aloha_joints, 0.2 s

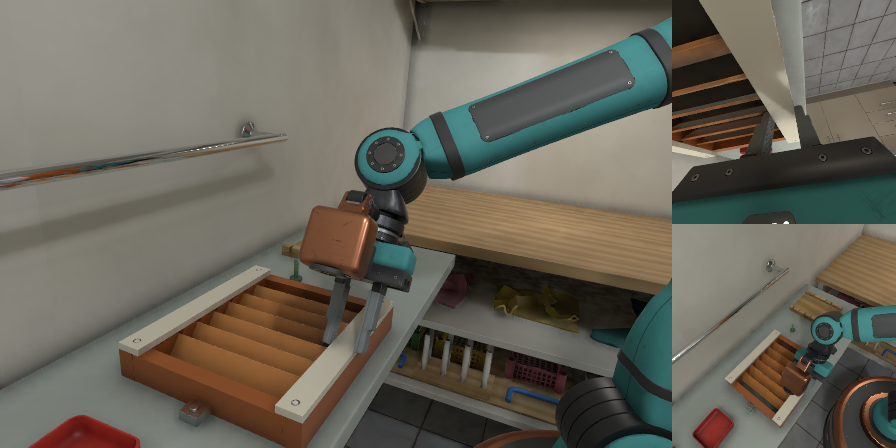R joints -31 -18 134 35 58 -87, 356 308 52, -10 51 -85, -98 -20 0, 30. Camera 96 704 345, 56 -77 -30, -80 -60 6
[-0.549, -0.317, 2.335, 0.616, 1.012, -1.525, 0.27]

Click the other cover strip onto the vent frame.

[-0.553, -0.316, 2.327, 0.600, 1.018, -1.510, 0.00]
